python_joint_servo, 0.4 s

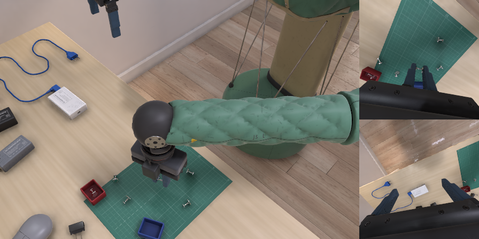R joints 97 24 -86 87 96 -97 64, 835 6 258, 0 0 -100, 0 100 0, 110. L joints 83 47 -85 81 85 -88 62, 909 371 60, 0 0 -100, -48 88 0, 17. Torso joints 551. Camera 1084 703 744, -35 -52 -78, -82 57 0
right.servo_j([1.699, 0.413, -1.498, 1.526, 1.674, -1.696, 1.123])
right.gripper.move(0.110)
left.servo_j([1.446, 0.823, -1.489, 1.411, 1.481, -1.543, 1.084])
left.gripper.move(0.017)
torso.move(0.551)

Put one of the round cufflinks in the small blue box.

right.servo_j([1.699, 0.414, -1.498, 1.528, 1.674, -1.695, 1.125])
left.servo_j([1.457, 0.765, -1.490, 1.174, 1.487, -1.533, 1.030])
left.gripper.move(0.010)
